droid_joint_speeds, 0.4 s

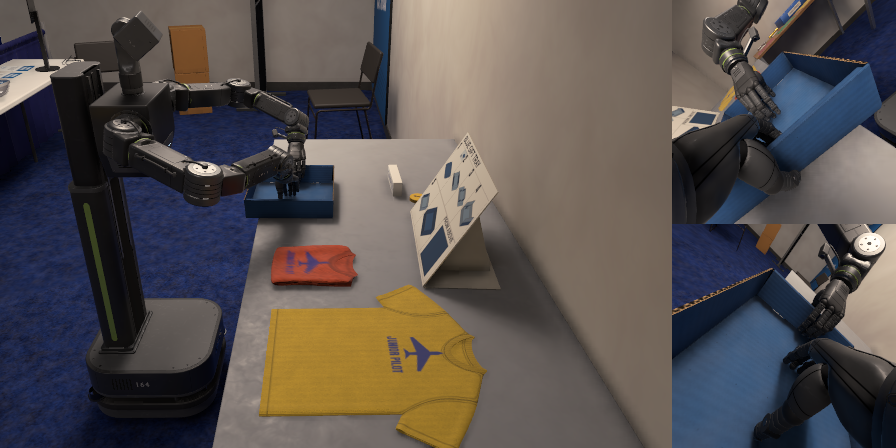R joints 77 40 -88 99 96 -50 -28, 494 -50 13, 1 2 -100, 16 99 2, 79, tips 13 -7 104, 18 85 105, 3 85 105, -11 85 103, -23 84 88. L joints 81 47 -92 90 120 -55 -60, 513 122 20, 0 -8 -100, 1 100 -8, 38, tips 13 -23 104, 18 -73 105, 4 -73 105, -10 -72 102, -23 -66 92. Torso joints 610. Base. Camera 628 -1746 808, 2 89 -46, 100 -2 1

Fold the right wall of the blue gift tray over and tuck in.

[0.00, 0.00, 0.00, 0.00, 0.00, 0.00, 0.00, 0.01, 0.000, 0.000, 0.000, 0.000, 0.000, 0.000, 0.000, 0.000, 0.000, 0.000, 0.000, 0.000, 0.000, 0.000, 0.000, -0.12, 0.05, 0.11, -0.06, 0.16, -0.01, -0.19, 0.57, 0.000, -0.007, 0.000, 0.003, -0.003, 0.000, 0.000, -0.002, 0.000, 0.000, 0.000, 0.000, 0.000, -0.003, 0.000, 0.000, 0.000, 0.000, 0.000]
